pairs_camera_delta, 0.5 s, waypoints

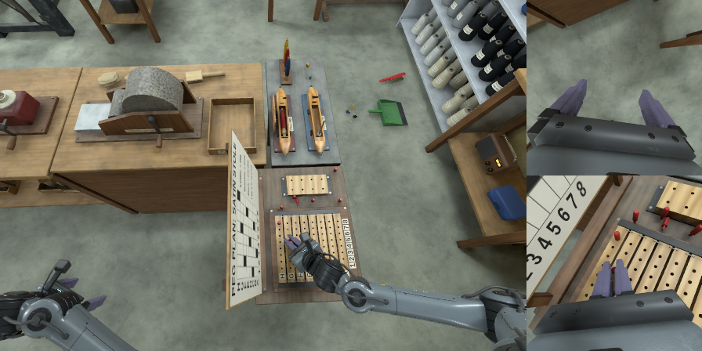R 92 226 819, -40 -20 89, 79 -57 23, 10. L -516 339 688, 3 27 96, 89 43 -15, 94. Base. Head -12 68. Camera 889, 0 -37 -93

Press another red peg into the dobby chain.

R: position x=+0 y=+4 z=+10 grip=-10 | L: position x=+0 y=+0 z=+0 | base forward=+0 left=+0 turn_left=+0.0
